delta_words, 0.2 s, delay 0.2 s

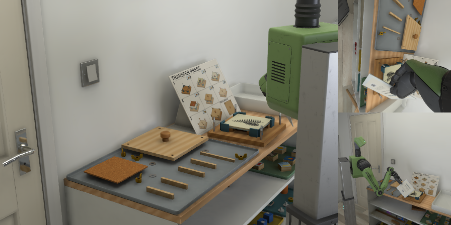R 394 541 1844, 46 58 67, -85 51 14, 0, tips 15 39 124, 24 52 125, 7 54 124, -10 43 56. Base. Camera 766, -1 31 95, 100 2 0

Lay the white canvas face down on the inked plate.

R left 6 up 6 away 15 cw 1 tipleft 1t501517494i498491496m498490494r500500500
